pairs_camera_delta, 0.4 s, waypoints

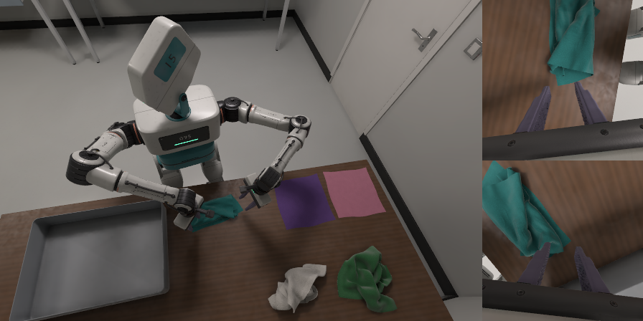R -198 258 991, -7 51 86, -44 76 -48, 47. L 18 186 1051, -32 48 81, -46 -83 31, 47. Base. Camera 1888, 6 -51 -86

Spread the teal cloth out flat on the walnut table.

R: position x=+10 y=+14 z=+18 rotation rx=-1.9 ry=+14.0 rz=+23.2 | L: position x=-16 y=-2 z=+23 rotation rx=+0.8 ry=+7.2 rz=-8.7 | base forward=+0 left=+0 turn_left=+0.0
